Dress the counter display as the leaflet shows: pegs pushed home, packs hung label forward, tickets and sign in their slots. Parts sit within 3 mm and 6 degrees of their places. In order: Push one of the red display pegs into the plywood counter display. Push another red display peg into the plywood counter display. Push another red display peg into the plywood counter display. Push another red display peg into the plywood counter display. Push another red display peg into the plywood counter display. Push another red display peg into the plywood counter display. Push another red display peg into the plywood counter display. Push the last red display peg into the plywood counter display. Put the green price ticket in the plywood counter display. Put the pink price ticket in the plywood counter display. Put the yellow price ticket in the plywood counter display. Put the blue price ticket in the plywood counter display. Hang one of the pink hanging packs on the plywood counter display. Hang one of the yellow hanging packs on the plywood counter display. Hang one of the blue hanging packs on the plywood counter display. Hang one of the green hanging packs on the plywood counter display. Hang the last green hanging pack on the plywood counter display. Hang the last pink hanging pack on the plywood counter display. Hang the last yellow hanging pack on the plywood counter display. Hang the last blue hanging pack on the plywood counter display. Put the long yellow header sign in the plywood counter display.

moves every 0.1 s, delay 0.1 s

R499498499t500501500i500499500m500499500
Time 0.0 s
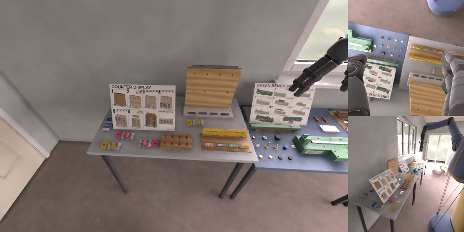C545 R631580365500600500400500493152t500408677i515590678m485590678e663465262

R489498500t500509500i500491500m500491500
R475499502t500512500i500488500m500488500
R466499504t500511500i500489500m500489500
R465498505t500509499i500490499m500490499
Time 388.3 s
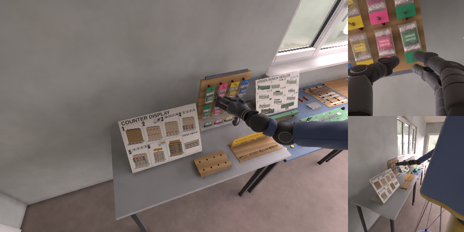C545 R572638418469531590407468479026t500475676i515523678m485523678e688563290

R536522489472509511500
R537523488470512511500e506483486
R538523488469515510500
R539523488468517509500
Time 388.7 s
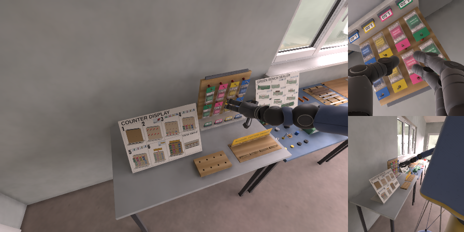C545 R587648412474560576414449510026t500475676i515523678m485523678e691556282

R540524487468519508500
R540525487469522506500
R541526487469523504500
R540527488470524502500e486488534
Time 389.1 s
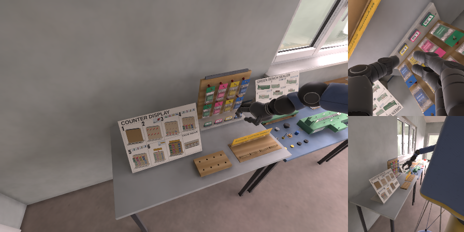C545 R606661406483585549431454556026t500475676i515523678m485523678e689553288

R538528489471525499500
R529527492473525497500
R519526495476523496500
R509520498484516496500
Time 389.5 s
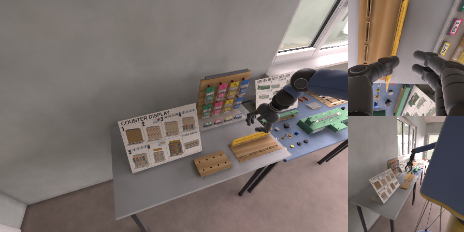C545 R621674400494599516459483590026t500475676i515524678m485523678e681550305

R502514499492508497500
R499506499497503498500
hold
hold
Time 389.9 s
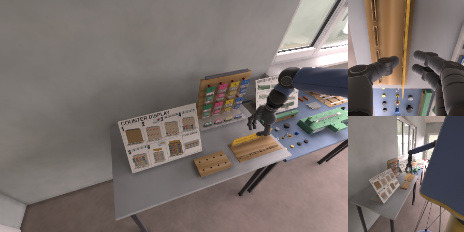C545 R623679399498600505469495595026t500475676i515524678m485523678e678551311

hold
hold
hold
hold
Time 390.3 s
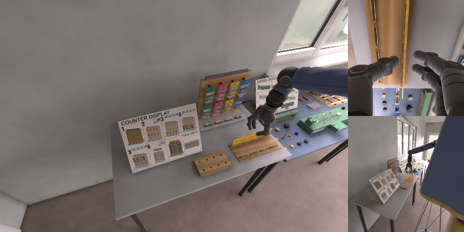C545 R622679400498600505469495595026t500475676i515524678m485523678e677551311

hold
hold
R500504499t500504500i500496500m500495500
R500510499
R499512498t500504500
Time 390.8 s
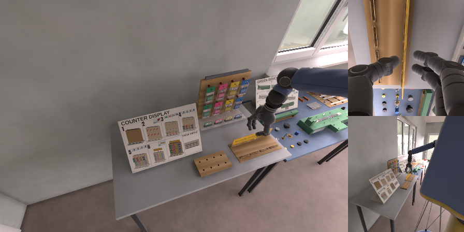C545 R623682400498600505469495595020t500478676i515521678m485521678e677552312

R499511498t500504500i500496500m500495500
R499510498t500504500i500496500
R499510498e497502504
R499508499i500499500
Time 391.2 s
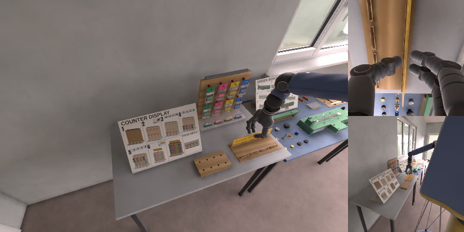C545 R623687399498600505469495595012t500482676i515517678m485516678e676553313

R499505499t500504499i500497499m500496499
R499504499t500501500i500500501m500499500
R499504499t500503499i500498499m500497499
R499502499t500499501i500500501m500501501
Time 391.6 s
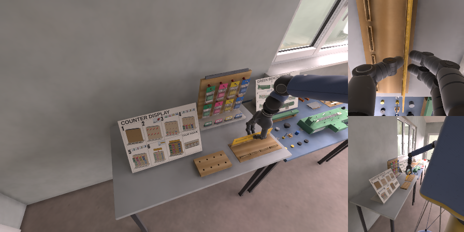C545 R623689399498600505469495595008t500485676i515516678m485514678e676554314

hold
Rt500498501
Rm500501500
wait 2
Rt500505500i500494500m500495500
hold
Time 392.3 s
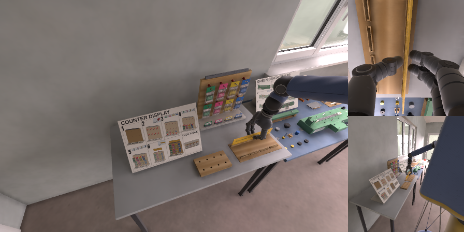C545 R623690399498600505469495595009t500484677i515515678m485515678e676554314

Rt500505500i500494500m500495500
Rt500505500i500494500m500494500
R499494499t500503499i500497499m500497499
R499487499t500508496i500494497m500494497
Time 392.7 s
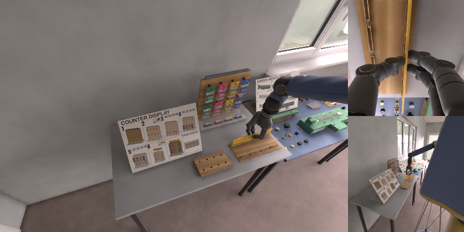C545 R623689399498600505469495595000t500488678i515510679m485510679e676554314

R498478501t500514493i500490495m500491495
R497468503t500514493i500490495m500490495
R492458508t500514493i500489495m500489495e497484504
R485448516
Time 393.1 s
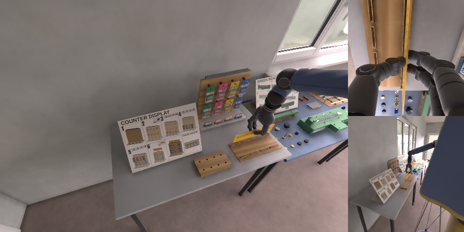C545 R621678401498600505469495595000t500489676i515509678m485509678e676550313

R478443524500500499500
R476446527i500489495
R474445530e477476527
R474445531499500499500
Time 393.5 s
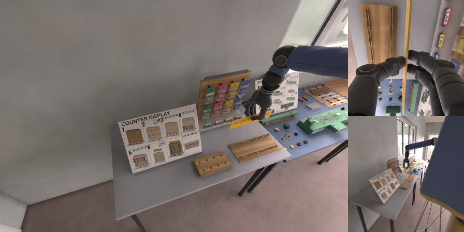C545 R612654413499600505469495595000t500489676i515509678m485509678e670540321

R475444530
R475444529500500499500
R475445529e472474525
R475446529500500499500e469472525
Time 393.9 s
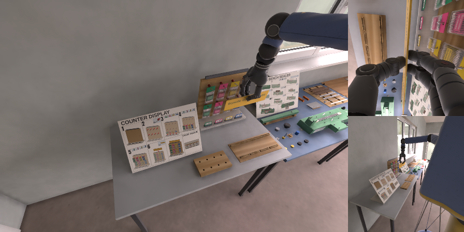C545 R601630426499600505469495595000t500489676i515509678m485509678e659529332

R474448530e464465525
R473451531e457452523
R474454534501500499500e450445521
R476459538501500498500e448460523
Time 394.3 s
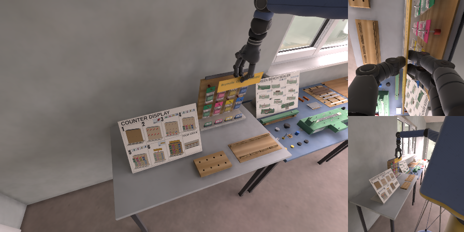C545 R591609440500600505469495595000t500489676i515509678m485509678e641509341

R479468536e452477524
R485481529e461485519
R492490519e473490512
R496495509e485497507
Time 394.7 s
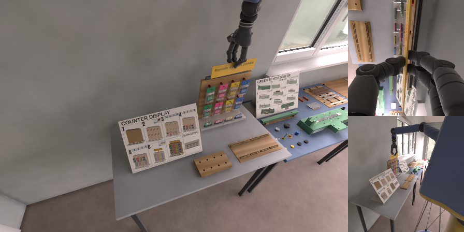C545 R585600453501600505469496595000t500489676i515509678m485509678e625499348

R498498503
hold
hold
hold
